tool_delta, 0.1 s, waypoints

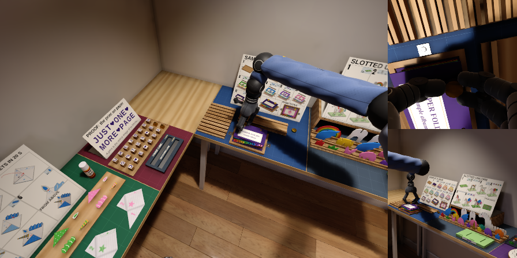R 270 756 685, 1 100 0, 63 0 78, 14, tips 0 -20 158, 15 16 159, -15 17 160. Base. Camera 1588, 0 75 66, 100 0 0

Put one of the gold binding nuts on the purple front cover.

R500500500500500499505t500497500i500503500m500503500 B500500501
